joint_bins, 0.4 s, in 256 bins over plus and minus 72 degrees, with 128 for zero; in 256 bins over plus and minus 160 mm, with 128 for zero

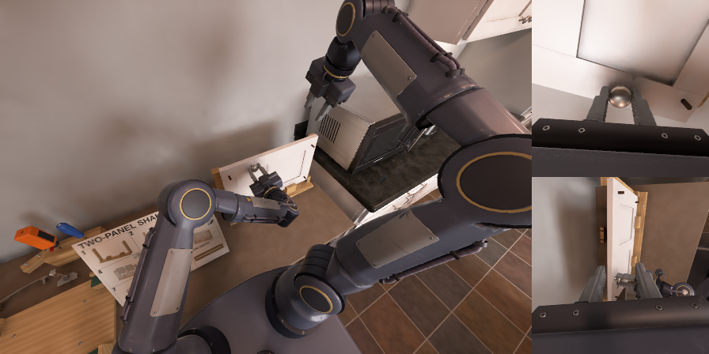R joints -25 -7 -26 75 -24 88 -106, 398 -394 1338, 36 -5 -93, -93 -13 -35, 42. L joints -45 77 25 85 -135 96 142, 487 -234 1091, 100 0 1, 1 98 -21, 31. Torso joints 586. Base. Head -29 49. Camera 41 -40 1597, 58 -31 -75, -48 -88 0

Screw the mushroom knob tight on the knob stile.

128 128 128 128 128 128 128 97 123 125 120 129 134 124 91 0 127 128 128 128 128 128
